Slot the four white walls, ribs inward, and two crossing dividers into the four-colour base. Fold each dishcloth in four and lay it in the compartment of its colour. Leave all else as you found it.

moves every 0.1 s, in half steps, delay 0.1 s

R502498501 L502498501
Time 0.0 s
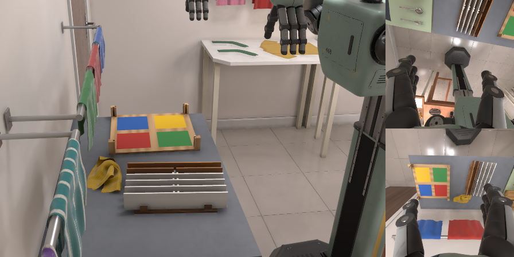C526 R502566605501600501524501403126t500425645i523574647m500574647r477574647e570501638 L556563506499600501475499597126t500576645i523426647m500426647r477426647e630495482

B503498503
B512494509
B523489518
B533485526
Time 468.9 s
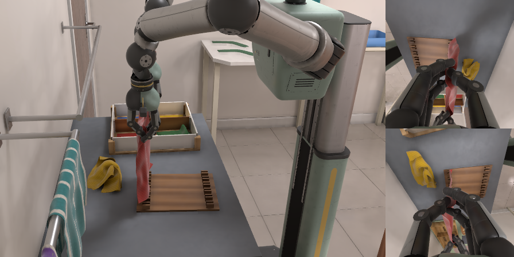C526 R466634558500599490600501505000t500493645i523496645m500511649r477496644e490529631 L468633510499600510400500495000t500503645i523501645m500489649r477501645e522537456

R513522501503500503500 L513522501497500503500
R515524501 L515524501497500505500
R519526502503500503500e496506484 L519524502497500505500
R521524503503500505500 L521524501497500505500
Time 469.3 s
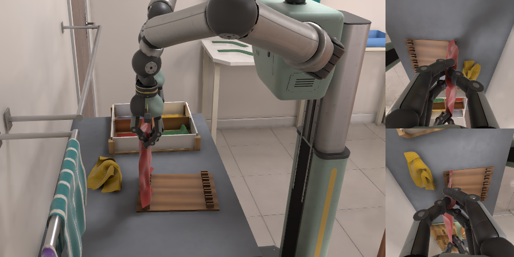C526 R468639558498600491600502505000t500493645i523496645m500511649r477496644e489531629 L470638510497600508400497495000t500503645i523501645m500489649r477501645e521539456

R523520503501500506500 L525522502
R527518502501500504500 L526518504499500504500
R527518502501500504500 L526516504497500505500e501502496
R527518502501500504500 L527516502499500504500e501504498
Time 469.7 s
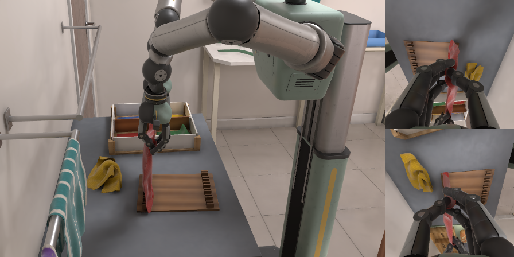C526 R474644559494600493600506505000t500493645i523496645m500511649r477496644e488531627 L475644511493600506400494495000t500503645i523501645m500489649r477501645e522541454

R529516501501500504500 L530514503499500504500
R529514501501500504500 L531514501
R530514503 L531514501499500502500
R530514503500500502500 L530514503
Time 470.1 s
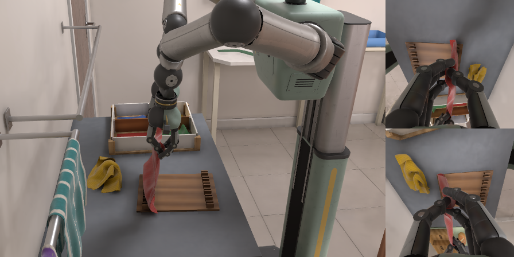C526 R479648559492599494599509505000t500493645i523496645m500511649r477496644e488533625 L480647511491599505401491495000t500503645i523501645m500489649r477501645e523542452

R532514503 L530512503
R532512503 L532510503
R530510503 L532510503
R532510503502500500500 L532510503
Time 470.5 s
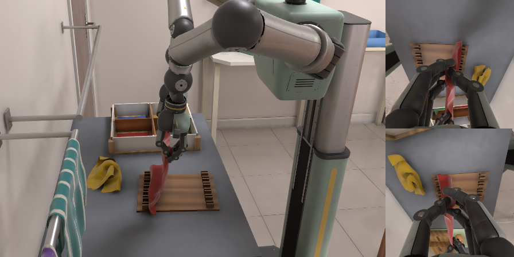C526 R485651559491599494599510505000t500493645i523496645m500511649r477496644e487534623 L487650511490599505401491494000t500503645i523501645m500489649r477501645e524543450

R530510503 L532510503498500499500
R530510503 L530510503
R532510503500500498500e499504488 L530510503
R532510503 L532508503500500498500
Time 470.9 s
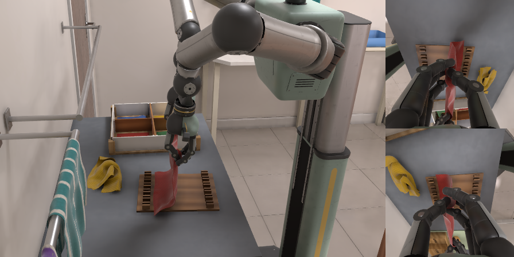C526 R492654560491599495599509505000t500493645i523496645m500511649r477496644e486536621 L494653511491600504401491495000t500503645i523501645m500489649r477501645e524545450

R532510503501500498500 L532508503e500524490
R532510503 L532510503e500526490
R532510503 L530510503
R530512503 L530510503500502498500
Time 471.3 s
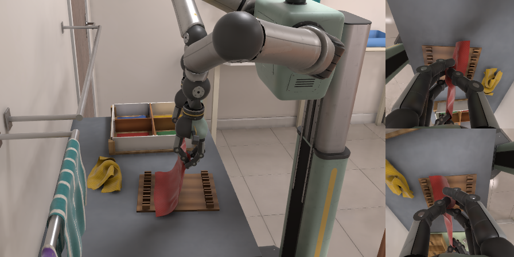C526 R499656560493600496600508505000t500493645i523496645m500511649r477496644e486536618 L500656512492600504400492495000t500503645i523501645m500489649r477501645e524549448

R528512504500500498500 L530512503
R526516504501500496500 L528514504499500496500
R519522502501500496500 L519520504499500494500
R511526502501500494500 L511526502500500492500
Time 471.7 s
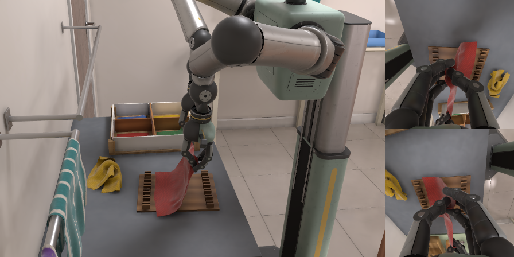C526 R504659560494600496600506505000t500493645i523496645m500511649r477496644e485539616 L505658512493600503400494495000t500503645i523501645m500489649r477501645e523551448

R504528501500500492500 L504528501500500492500
R502530501500500490500 L502528501500500492500
R502524501500500492500 L505524503501500494500
R505520503 L505520503501500496500
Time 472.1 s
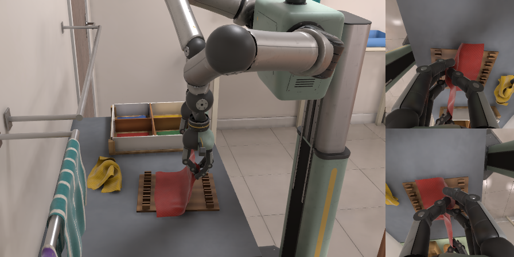C526 R505666560501600496600499505000t500493645i523496645m500511649r477496644e483545615 L507665512500600503400501495000t500503645i523501645m500489649r477501645e521555449

R504514501499500496500 L504514501499500496500
R502510501 L502508501499500496500
L502504501
hold
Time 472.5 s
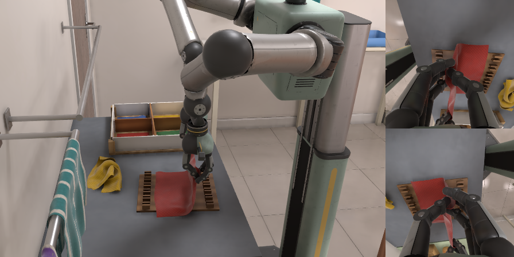C526 R505669560504600496600497505000t500493645i523496645m500511649r477496644e482549616 L507668512504600503400504495000t500503645i523501645m500489649r477501645e519558449

hold
hold
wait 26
R500502502500500498500e501498498 L499500502500500498500
R496504501501500496500e500500500 L496504501501500496500
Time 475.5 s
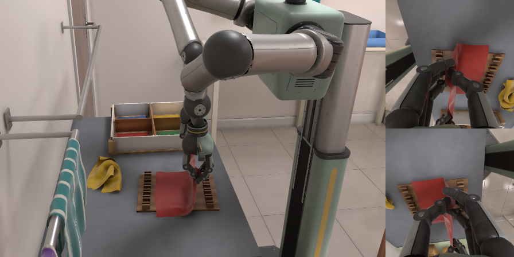C526 R505669560504600496600496505000t500494645i523496645m500511649r477496644e482549616 L507669512504600503400504495000t500503645i523501645m500489649r477501645e520558449

R492506500500500492500 L494508499501500494500
R489510498500500490500 L491510498500500492500
R487514499499500488500 L487514499499500488500
R485516499499500486500 L487516497501500485500
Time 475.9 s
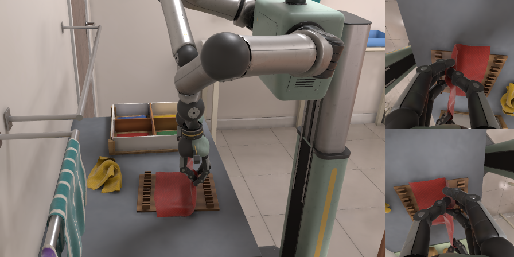C526 R504671560509600497599491505000t500494645i523496645m500511649r477496644e481550617 L506670512508600504400508495000t500503645i523501645m500489649r477501645e519559450

R482516500501500485500 L485516497501500485500
R483516498501500485500 L485516497501500485500
R483516498501500487500 L485516497499500488500
R481516498501500487500 L485516497499500488500
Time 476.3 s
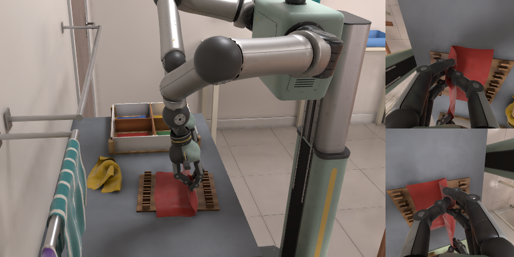C526 R499675559521598497598479505000t500494645i523496645m500511649r477496644e480555618 L502675511521598505402521495000t500503645i523501645m500489649r477501645e515562453

R481514498499500488500 L483514498501500487500
R479514499499500488500 L481514496501500487500
R480514501499500488500 L481514496499500488500e483526523
R480512501500500490500e497524495 L483512498500500490500e486526520
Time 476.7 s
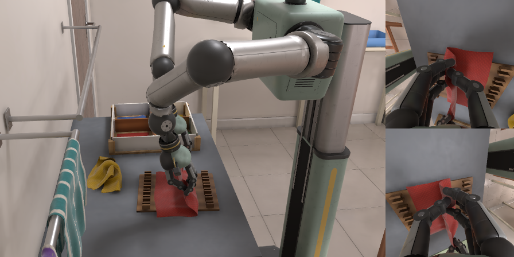C526 R495679558531595498595469505000t500494645i523496645m500511649r477496644e479559618 L498678510531595505405531495000t500503645i523501645m500489649r477501645e512565457

R479512499502500489500e496532493 L483512498500500490500e483520525
R481512498502500489500e498536490 L481512498500500490500
R480514501502500489500e499530486 L481512498499500488500
R478512501500500490500e502520481 L481512498500500490500
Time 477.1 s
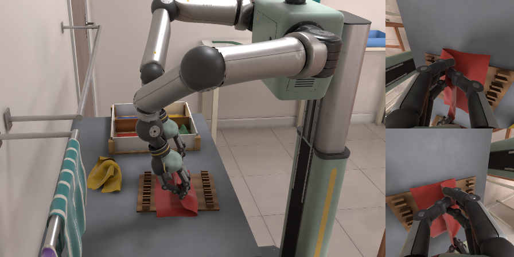C526 R490682558539592498592461505000t500494645i523496645m500511649r477496644e479565617 L494681509539592505408539495000t500503645i523501645m500489649r477501645e508569462

R480514501500500490500e501522479 L481512498500500490500
R481512498500500490500e504530481 L481512498500500490500
R482514500500500490500e501534479 L483514498500500492500
R482516500500500492500e503534477 L483516498500500492500
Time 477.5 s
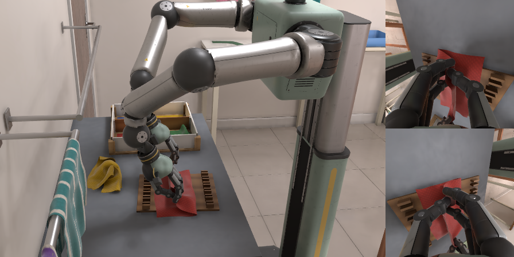C526 R486685558547588499588454505000t500494645i523496645m500511649r477496644e479570613 L489684508546589506412546495000t500503645i523501645m500489649r477501645e504573470

R482516500500500492500e504532472 L483516498500500492500
R484518500502500491500e509534467 L485516497500500492500
R481514498501500494500e506532466 L483514498500500492500
R485516499501500494500e508532465 L485514499500500492500
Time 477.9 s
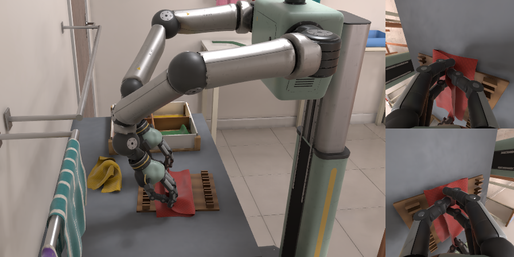C526 R481689557553585499585448504000t500494645i523496645m500511649r477496644e480577608 L485688507552585506415552496000t500503645i523501645m500489649r477501645e501577477

R488514501501500494500 L487514499499500494500
R490512500501500494500 L490512500499500496500
R492506502 L492506500499500496500
R496504501500498498500 L496504501
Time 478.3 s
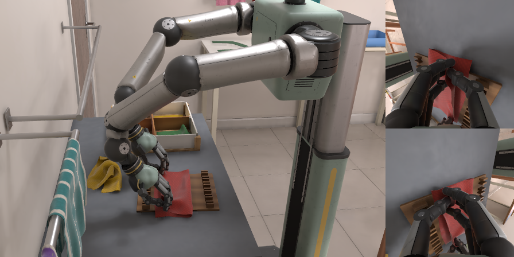C526 R478692557557582499582443504000t500494645i523496645m500511649r477496644e482582602 L482691507556583507417556496000t500503645i523501645m500489649r477501645e499582486

hold
hold
L504498499
hold
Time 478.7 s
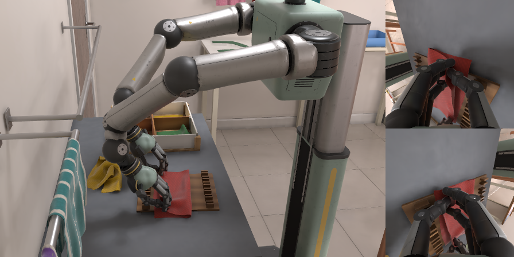C526 R477692557557582500582443505000t500494645i523496645m500511649r477496644e482583600 L481692507557582506418557495000t500503645i523501645m500489649r477501645e498583489

hold
hold
L504498501
L506498499
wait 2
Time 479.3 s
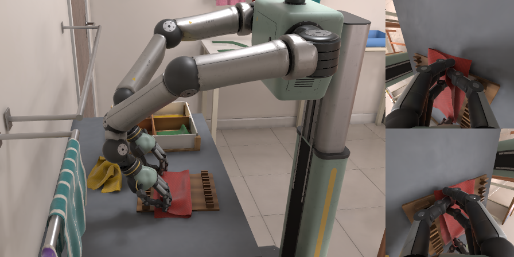C526 R477692557557582500582443505000t500494645i523496645m500511649r477496644e482583600 L482692507557582506418557495000t500503645i523501645m500489649r477501645e498583488

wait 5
Rt500508496i500501500m500489495r500501500 Lt500492496i500499500m500511496r500499500
R502498501t500500498i500509501m500496497r500509502 L502496501t500501498i500492501m500504497r500492501
R500496502t500489500i500520502m500505498r500518502 Lt500513500i500483502m500495498r500483502
Rt500484500i500517501m500509498r500522502 L500496502t500519500i500481502m500491498r500482502
R500496502t500484501i500518501m500510499r500518501 L500496500t500519500i500485501m500490498r500484501
